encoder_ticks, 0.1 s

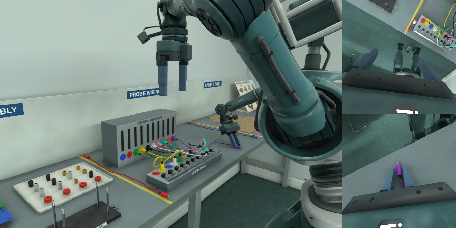R joints 95 78 -124 88 -67 91 32, 289 -449 16, -51 27 -82, 47 89 0, 21. L joints 151 44 -119 105 134 -97 53, 362 206 377, 0 0 -100, 0 -100 0, 110. Torso joints 356. Base. Camera 95 779 450, 42 -88 -22, -90 -43 1
3132,2937,641,3055,1281,3081,2412,21,3767,2550,699,3243,3570,939,2649,110,356,0,0,2048

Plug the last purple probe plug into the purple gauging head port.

3133,2939,641,3057,1280,3081,2413,0,3767,2550,699,3243,3570,939,2649,110,356,0,0,2048
